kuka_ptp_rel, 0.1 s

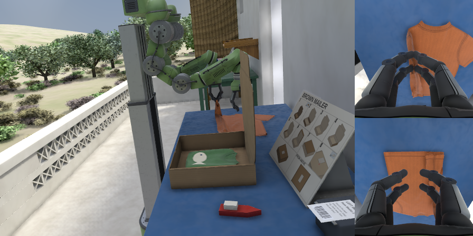R joints 1 -21 60 77 114 154 -66, 443 -203 145, 0 0 -100, -100 0 0, 25, tips 19 -20 147, 18 20 146, -18 20 147, -18 -20 147. L joints -24 -52 67 96 51 -139 -103, 318 99 137, 6 0 -100, 100 0 6, 0, tips 19 3 147, 18 -6 148, -18 -7 148, -18 8 148. Torso joints 778. Base. Camera 337 -1742 544, -14 95 -26, 99 12 -12

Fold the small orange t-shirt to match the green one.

R: PTP_REL {A1 -0.02, A2 -0.08, A3 0.05, A4 0.05, A5 -0.03, A6 0.02, A7 0.00}
R: GRIP(24.3)
L: PTP_REL {A1 1.58, A2 2.32, A3 1.83, A4 -5.17, A5 2.77, A6 -2.20, A7 0.52}
